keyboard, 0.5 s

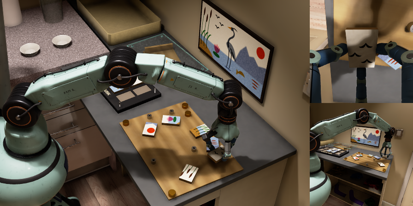R 236 1105 1057, 0 100 0, -12 0 99, 47, tips 0 -32 146, 29 18 146, -25 14 145. Base. Camera 1171, 0 64 77, 100 0 0

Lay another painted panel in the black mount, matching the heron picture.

> a70 r6 w107 k1 e1 x15 index 1 -1 0 middle 0 1 0
